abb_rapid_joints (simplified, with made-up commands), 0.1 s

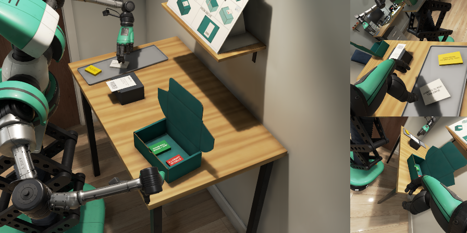R joints 49 69 -27 85 110 -98 -79, 456 -383 141, 0 1 -100, -1 100 1, 26, tips 14 27 125, 24 67 125, 6 67 126, -10 41 66, -21 39 59. L joints 19 101 -30 87 138 -85 -115, 345 484 92, 1 0 -100, 15 99 0, 74, tips 15 -2 125, 24 -91 125, 7 -92 126, -10 -40 66, -21 -39 59. Torso joints 227. Base. Camera 480 -1266 1255, 5 75 -66, 100 -5 2
T_ROB_R: MoveAbsJ [48.6,68.6,-27.1,84.9,109.8,-97.6,-78.7], v10, fine, tool0;
T_ROB_R: g_MoveTo 25.5;
T_ROB_R: Set_thumb [14.5,26.9,124.5];
T_ROB_R: Set_index [23.5,67.3,125.2];
T_ROB_R: Set_middle [6.5,67.4,125.5];
T_ROB_R: Set_ring [-9.6,40.7,65.8];
T_ROB_R: Set_little [-21.4,39.2,59.4];
T_ROB_L: MoveAbsJ [18.6,100.9,-30.4,87.4,137.8,-84.6,-115.4], v10, fine, tool0;
T_ROB_L: g_MoveTo 74.4;
T_ROB_L: Set_thumb [14.5,-2.0,124.7];
T_ROB_L: Set_index [23.9,-91.2,125.1];
T_ROB_L: Set_middle [6.5,-91.6,125.6];
T_ROB_L: Set_ring [-9.7,-39.9,66.4];
T_ROB_L: Set_little [-21.4,-38.9,59.5];
Set_torso [226.6];
Set_base [0.0,0.0,0.0];

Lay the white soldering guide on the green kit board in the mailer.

T_ROB_R: MoveAbsJ [48.7,68.6,-27.1,84.9,109.7,-97.7,-78.7], v10, fine, tool0;
T_ROB_R: g_MoveTo 25.6;
T_ROB_R: Set_thumb [14.6,26.6,124.6];
T_ROB_R: Set_index [23.5,67.5,125.3];
T_ROB_R: Set_middle [6.5,67.6,125.6];
T_ROB_R: Set_ring [-9.6,40.6,65.9];
T_ROB_R: Set_little [-21.3,39.2,59.8];
T_ROB_L: MoveAbsJ [17.4,96.8,-29.9,79.5,132.8,-90.4,-122.6], v400, fine, tool0;
T_ROB_L: Set_thumb [15.1,-2.7,124.7];
T_ROB_L: Set_index [23.9,-91.3,125.1];
T_ROB_L: Set_middle [6.5,-91.3,125.1];
T_ROB_L: Set_ring [-9.7,-39.9,66.5];
T_ROB_L: Set_little [-21.1,-39.0,59.0];
